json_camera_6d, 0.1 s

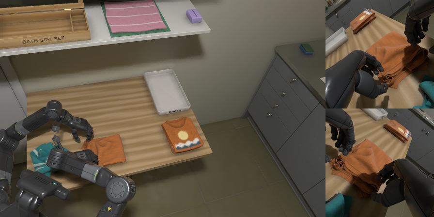R -372 256 1261, -14 50 85, 88 -32 34, 29, tips 15 25 125, 21 69 125, 4 69 125, -13 70 121, -28 72 109. L -413 155 1340, -5 74 67, -99 6 -14, 29, tips 15 -25 124, 21 -69 125, 4 -69 125, -13 -70 122, -28 -72 109. Base. Camera 1244, 9 -63 -77
{"right": {"position": [-0.372, 0.256, 1.261], "rotation": [-0.445, -0.801, 0.400, 0.884, -0.324, 0.336], "gripper": 0.029, "thumb": [0.015, 0.025, 0.125], "index": [0.021, 0.069, 0.125], "middle": [0.004, 0.069, 0.125], "ring": [-0.013, 0.070, 0.121], "little": [-0.028, 0.072, 0.109]}, "left": {"position": [-0.413, 0.155, 1.340], "rotation": [0.147, 0.667, -0.731, -0.988, 0.062, -0.142], "gripper": 0.029, "thumb": [0.015, -0.025, 0.124], "index": [0.021, -0.069, 0.125], "middle": [0.004, -0.069, 0.125], "ring": [-0.013, -0.070, 0.122], "little": [-0.028, -0.072, 0.109]}, "base": [0.000, 0.000, 0.000]}

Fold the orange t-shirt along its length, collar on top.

{"right": {"position": [-0.363, 0.245, 1.252], "rotation": [-0.446, -0.801, 0.400, 0.884, -0.324, 0.336], "gripper": 0.030, "thumb": [0.015, 0.024, 0.125], "index": [0.021, 0.069, 0.125], "middle": [0.004, 0.069, 0.125], "ring": [-0.013, 0.070, 0.121], "little": [-0.028, 0.072, 0.109]}, "left": {"position": [-0.404, 0.144, 1.330], "rotation": [0.146, 0.667, -0.730, -0.988, 0.061, -0.142], "gripper": 0.030, "thumb": [0.015, -0.025, 0.124], "index": [0.021, -0.069, 0.125], "middle": [0.004, -0.069, 0.125], "ring": [-0.013, -0.070, 0.122], "little": [-0.028, -0.072, 0.109]}, "base": [0.000, 0.000, 0.000]}
